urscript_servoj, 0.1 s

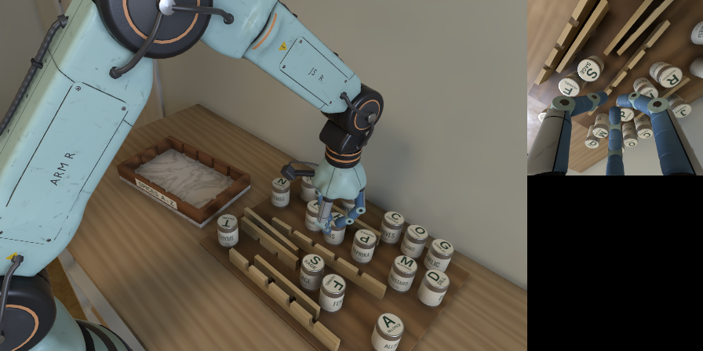R joints 12 28 98 1 50 -25, 503 -108 135, 0 -1 -100, 97 23 0, 15, tips 0 -21 144, 11 6 143, -11 6 143. Torso joints 317. Base. Camera 26 -410 678, 54 57 -62, 73 -69 1
servoj([0.2085, 0.4927, 1.7068, 0.0119, 0.8650, -0.4442])
rq_move(228)
set_thumb([0.000, -0.021, 0.144])
set_index([0.011, 0.006, 0.143])
set_middle([-0.011, 0.006, 0.143])
set_torso([0.317])
set_base([0.000, 0.000, 0.0000])

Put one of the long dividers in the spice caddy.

servoj([0.1748, 0.5510, 1.6976, 0.0096, 0.8074, -0.2971])
rq_move(255)
set_thumb([0.000, -0.016, 0.143])
set_index([0.007, 0.004, 0.141])
set_middle([-0.007, 0.004, 0.141])
